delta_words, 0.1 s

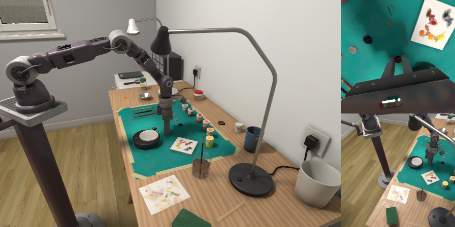R -21 542 834, 0 100 1, 10 1 -99, 23. Camera 554, 0 47 88, 100 0 0

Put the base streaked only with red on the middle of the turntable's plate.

R up 10 near 1 tipaway 0 close 23
